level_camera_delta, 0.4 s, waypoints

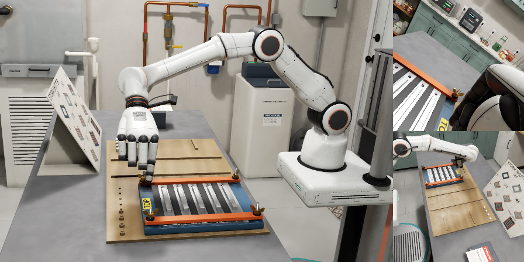R -105 543 1125, 5 97 -23, 18 -23 -96, 0, tips 30 63 114, 24 68 177, 9 62 106, -14 57 94, -31 55 85. Base. Camera 645, 2 34 94, 100 -5 0

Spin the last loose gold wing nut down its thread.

R501497400499500501500t500500500i500499500m500500500r500500500l500500500 B501499500
